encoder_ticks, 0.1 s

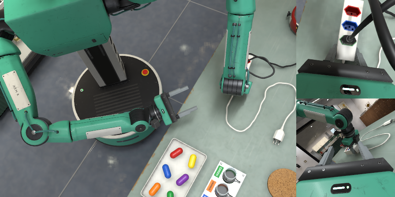R joints 65 -4 -99 79 -134 -21 -126, 446 365 127, -8 99 15, 81 15 -56, 72. L joints -46 126 -1 105 101 -65 169, 391 576 22, -39 30 -87, 61 80 0, 48. Torso joints 592. Camera 905 268 1208, -42 -4 -91, 23 96 -15
2783,2002,919,2950,522,1810,617,72,1525,3485,2038,3247,3198,1313,3976,48,592

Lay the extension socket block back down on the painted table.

2783,2002,919,2949,522,1810,617,72,1525,3484,2038,3247,3198,1313,3975,72,592
